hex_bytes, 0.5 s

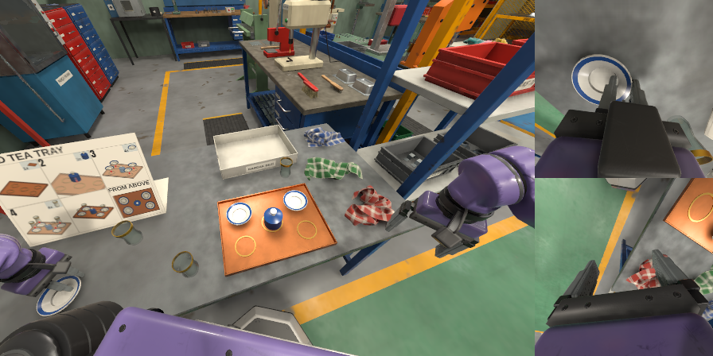R 347 405 178, 0 100 0, -80 0 59, 94. L -564 578 124, 0 100 0, 20 0 98, 26. Base. Head 10 48. Camera 1396, 0 74 67, 100 0 0

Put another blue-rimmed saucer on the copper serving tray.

8008008008008008000007F980368E800800800C14800800800800800
